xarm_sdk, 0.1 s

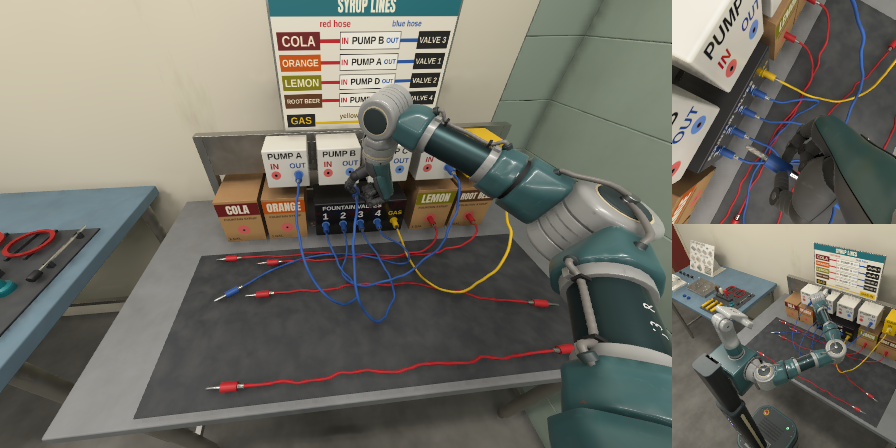R 614 -105 228, 25 60 -76, -1 -79 -62, 4, tips 18 33 107, 18 59 109, 7 45 62, -10 44 56, -22 42 51. Base. Head -6 41. Camera 137 -11 566, 75 -8 -66, -10 -99 0
arm.set_servo_cartesian([614.1, -105.0, 228.2, -141.2, -11.1, -9.2])
arm.set_gripper_position(38)
arm.move_thumb(17.7, 32.6, 107.0)
arm.move_index(18.4, 59.3, 108.7)
arm.move_middle(6.6, 44.6, 61.9)
arm.move_ring(-10.1, 43.6, 55.7)
arm.move_little(-21.8, 42.2, 50.7)
base.move(0.0, 0.0, 0.0)
head.move(-5.9, 41.0)

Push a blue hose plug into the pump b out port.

arm.set_servo_cartesian([621.6, -105.5, 227.2, -141.3, -11.4, -9.2])
arm.set_gripper_position(0)
arm.move_thumb(20.7, 54.6, 93.0)
arm.move_index(23.4, 37.3, 92.7)
arm.move_ring(-10.3, 43.7, 55.5)
arm.move_little(-21.3, 42.1, 50.8)
base.move(0.0, 0.1, 0.0)
head.move(-5.9, 41.1)
